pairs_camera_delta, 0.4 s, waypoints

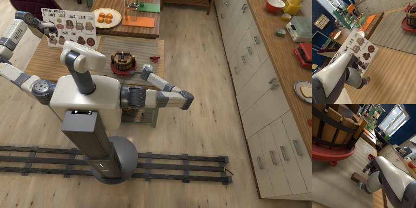R -85 -245 1449, -6 30 95, 7 -95 30, 20, tips 15 23 124, 15 71 125, 6 44 74, -10 40 66, -21 39 59. L -721 -474 1270, -8 51 86, -51 72 -47, 16, tips 15 -25 124, 15 -69 126, 6 -44 74, -10 -40 66, -21 -39 59. Base. Camera 2023, 8 -51 -86

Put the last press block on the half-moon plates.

R: position x=-2 y=+10 z=+16 grip=-4 thumb thumb_x=+1 thumb_y=+3 thumb_z=+0 index index_x=+0 index_y=-4 index_z=+0 middle middle_x=+0 middle_y=+0 middle_z=+0 ring ring_x=+0 ring_y=+0 ring_z=-1 little little_x=+0 little_y=+0 little_z=+0 | L: position x=+0 y=+0 z=+0 grip=-1 thumb thumb_x=-1 thumb_y=+1 thumb_z=+0 index index_x=+0 index_y=+0 index_z=+0 middle middle_x=+0 middle_y=+0 middle_z=+0 ring ring_x=+0 ring_y=+0 ring_z=+0 little little_x=+0 little_y=+0 little_z=+0 | base forward=+0 left=+0 turn_left=+0.0
